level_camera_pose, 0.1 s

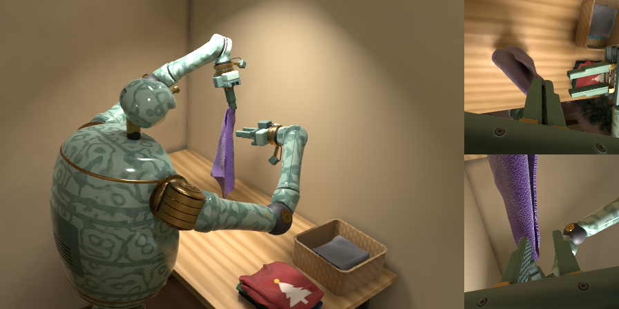R 74 637 1557, -77 21 60, -61 0 -79, 30. L 35 575 1642, 27 95 -17, 46 -28 -84, 3. Base. Camera 1041, 2 42 91, 100 -6 0
R518659639423521560439500421030 L509644661527595483546472416003 B500500500

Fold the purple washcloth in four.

R518662638425521562436500423030 L509644661527595483545472416000
